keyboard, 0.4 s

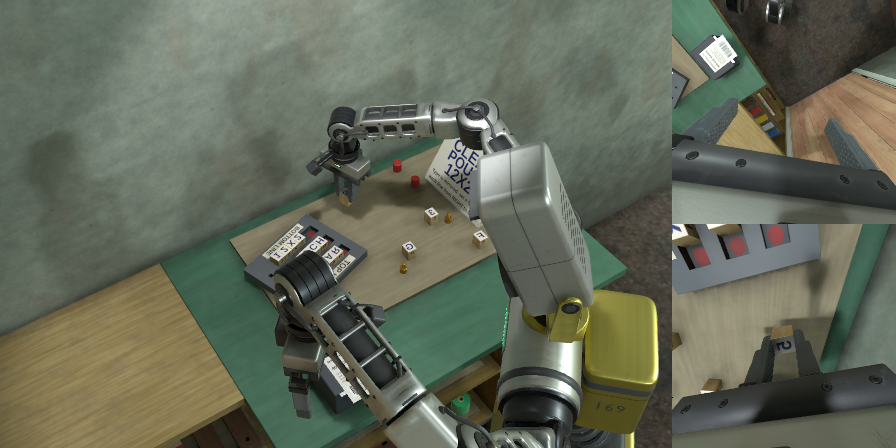R -31 1373 1353, 0 100 0, -77 0 63, 25. L -70 1004 635, 0 100 0, -23 0 -97, 110. Base. Camera 1453, -3 74 67, 100 4 0

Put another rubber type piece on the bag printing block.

R> a74 s69 x25
